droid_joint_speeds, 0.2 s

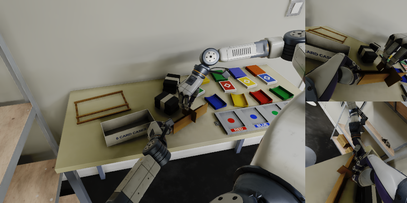R joints 91 56 -99 106 119 -51 -52, 485 -149 102, 2 8 -100, 2 100 8, 0, tips 15 40 123, 24 53 125, 6 52 125, -10 42 56, -22 42 51. L joints 43 38 -75 116 7 -37 118, 492 -47 42, 5 -84 -53, -100 -5 -2, 0, tips 16 -40 124, 25 -52 126, 6 -53 125, -10 -43 56, -22 -42 51. Torso joints 685. Base. Camera 69 378 671, 60 -49 -63, -65 -76 -3

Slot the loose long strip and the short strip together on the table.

[-0.03, 0.00, 0.00, -0.01, -0.01, 0.02, -0.01, 1.00, 0.000, 0.000, 0.000, 0.000, 0.000, 0.000, 0.000, 0.000, 0.000, 0.000, 0.000, 0.000, 0.000, 0.000, 0.000, 0.00, 0.00, 0.00, 0.00, 0.00, 0.00, 0.00, 1.00, 0.000, 0.000, 0.000, 0.000, 0.000, 0.000, 0.000, 0.000, 0.000, 0.000, 0.000, 0.000, 0.000, 0.000, 0.000, 0.000, 0.000, 0.000, 0.00]
